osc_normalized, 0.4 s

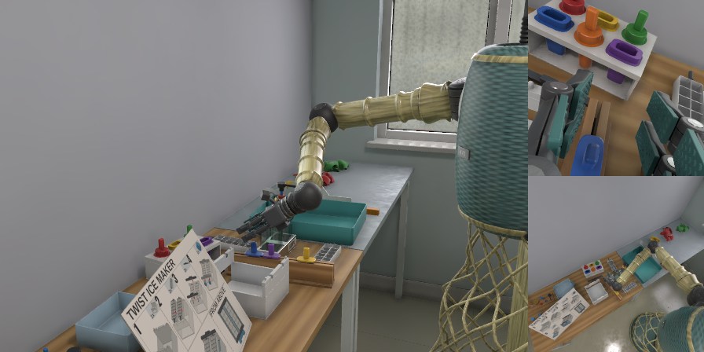R 775 -218 947, 74 -38 -56, -45 -89 0, 52. Camera 908 1301 1545, -12 -96 -27, -99 12 -1

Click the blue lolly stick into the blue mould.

[-0.246, 0.146, -0.039, 0.000, -0.017, 0.069, 0.07]
